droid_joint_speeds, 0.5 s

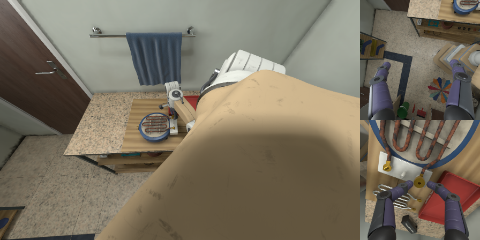R joints 8 6 31 88 14 -98 -6, 322 -482 131, 0 0 -100, 77 -63 0, 29, tips 0 -23 145, 0 23 146. L joints 15 134 30 143 -46 38 -139, 300 275 593, 38 -20 -90, -71 -69 -15, 126, tips 0 75 146, 0 -74 147. Torso joints 708. Base. Head -63 55. Camera 70 -64 787, 25 -51 -82, -89 -46 2

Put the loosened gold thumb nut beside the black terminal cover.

[0.04, 0.10, -0.30, -0.10, 0.96, -0.02, 1.42, 0.77, 0.000, 0.000, 0.000, 0.000, 0.000, 0.000, 0.00, 0.00, 0.00, 0.00, 0.00, 0.00, 0.00, 0.00, 0.000, 0.000, 0.000, 0.000, 0.000, 0.000, 0.000, 0.000, 0.000, 0.000, 0.00, 0.00]
